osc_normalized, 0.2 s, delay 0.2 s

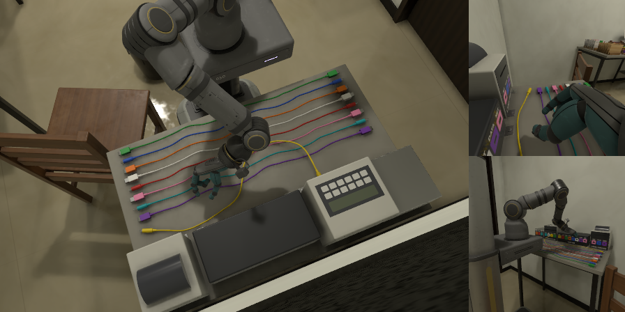R 477 -204 87, 55 -37 -75, -57 -82 -1, 13, tips 12 21 104, 12 57 106, 5 36 62. Base. Camera 732 -175 974, -34 9 -94, 37 93 -5

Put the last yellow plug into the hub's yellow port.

[-0.017, -0.260, -0.077, -0.011, 0.007, -0.126, 0.69, 0.000, 0.000, 0.000, 0.000, 0.000, 0.000, 0.000, 0.000, 0.000, 0.000, 0.000, 0.000]
